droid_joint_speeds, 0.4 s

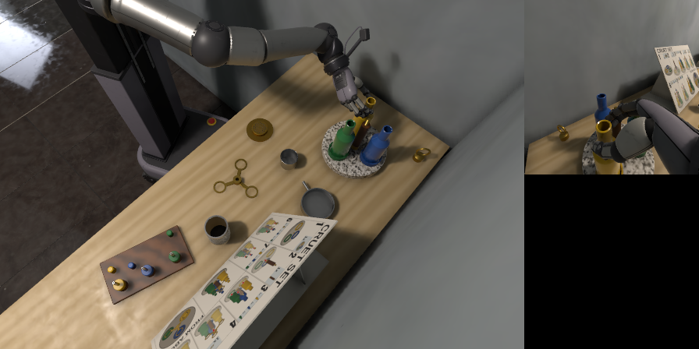R joints 84 15 74 64 30 77 -12, 705 -88 158, 77 11 -63, 14 -99 0, 34, tips 13 16 105, 19 63 105, 6 62 105, -8 34 55. Torso joints 837. Base. Camera 617 -675 873, -13 39 -91, 94 33 0

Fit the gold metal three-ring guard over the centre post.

[0.07, 0.19, 0.07, 0.40, -0.02, 0.21, 0.02, 0.58, 0.000, 0.000, 0.000, 0.000, 0.000, 0.000, 0.000, 0.000, 0.000, 0.000, 0.000, 0.000, -0.003, 0.000, 0.000, 0.000]
